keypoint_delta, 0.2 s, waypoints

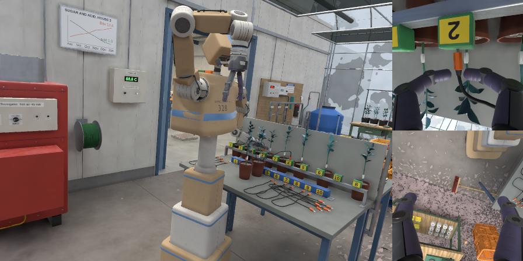R 142 43 956, 0 100 0, 52 0 86, 126, tips 0 -74 146, 0 74 147. L 589 457 1950, 84 38 38, -43 4 90, 17, tips 0 17 130, 0 -17 130. Base. Camera 625, 2 18 98, 100 -9 0

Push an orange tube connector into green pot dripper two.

R500500500500500501500500501 L497500500504499492497500507t500496500i500504500 B500500499
